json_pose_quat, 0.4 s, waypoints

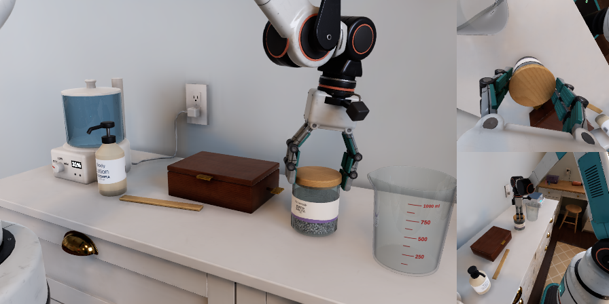R 556 -269 107, -7 12 -99, -49 86 14, 89. Camera -145 -475 353, 84 48 -27, 49 -87 0
{"arm": {"position": [0.556, -0.269, 0.107], "rotation": [0.017, 0.258, -0.964, -0.068], "gripper": 0.089}}

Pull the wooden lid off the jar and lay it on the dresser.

{"arm": {"position": [0.556, -0.270, 0.110], "rotation": [0.018, 0.258, -0.964, -0.068], "gripper": 0.079}}
